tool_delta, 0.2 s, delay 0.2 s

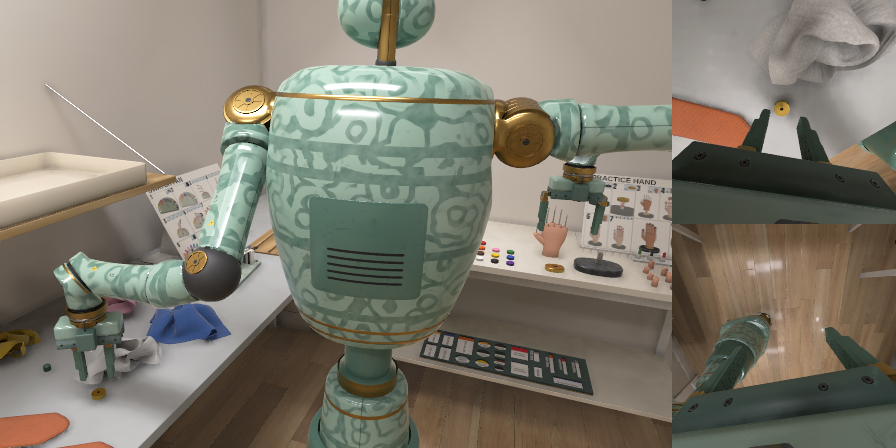R 568 362 1072, 0 100 0, 98 0 -17, 110. L -460 593 791, -1 100 1, 97 1 26, 39. Base. Camera 654, 1 32 95, 100 -2 0

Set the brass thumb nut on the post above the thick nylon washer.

R500500500 L499499520501499500500 B500500500
